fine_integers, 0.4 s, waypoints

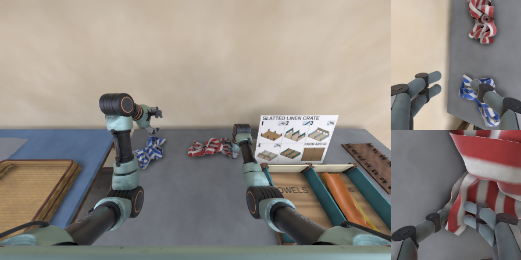R 572 -230 18, 6 -1 -100, 100 -4 6, 22, tips 0 -19 145, 12 20 146, -12 20 146. L 570 178 298, 51 -24 -82, -85 0 -53, 44, tips 0 31 146, 12 -30 147, -12 -30 147. Base. Head 0 48. Camera 130 0 733, 67 0 -74, 0 -100 0
57173,-23009,1803,22267,21476,540,2212,0,-1941,14488,1151,1989,14647,-1152,1974,14645,57035,17816,29770,-19161,20503,-8105,4447,0,3120,14559,1152,-3033,14671,-1151,-3042,14700,0,0,0,-7,8380

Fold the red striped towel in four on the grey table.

57020,-23040,1503,22217,21415,812,0,0,-125,13848,1151,582,14208,-1152,534,14185,57075,17783,29764,-19163,20504,-8100,4446,0,3131,14556,1151,-3044,14665,-1152,-3053,14694,0,1,0,-7,8375
